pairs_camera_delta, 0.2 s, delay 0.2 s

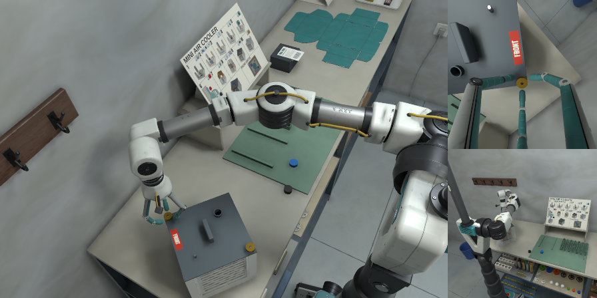R -174 205 1127, 7 63 77, -95 -18 23, 38, tips 0 -25 200, 22 12 200, -22 12 200. Base. Camera 1217, -7 -63 -78

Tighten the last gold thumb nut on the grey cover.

position x=+0 y=+0 z=+0 rotation rx=-1.4 ry=-12.0 rz=-14.9 grip=-1 thumb thumb_x=+0 thumb_y=+0 thumb_z=+0 index index_x=+0 index_y=+0 index_z=+0 middle middle_x=+0 middle_y=+0 middle_z=+0
